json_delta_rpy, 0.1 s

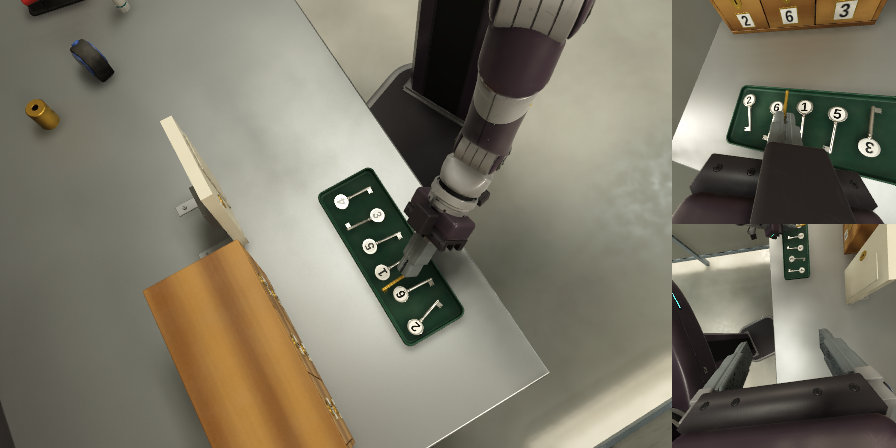R 336 -119 352, 8 43 -90, 96 -27 -5, 94. L 520 288 39, 72 1 -69, -31 -89 -34, 3. Camera 728 378 880, -22 -25 -94, -61 79 -7

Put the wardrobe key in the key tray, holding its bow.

{"left": {"position": {"x": 0.0, "y": -0.2, "z": -2.2}, "grip": 0.00}}
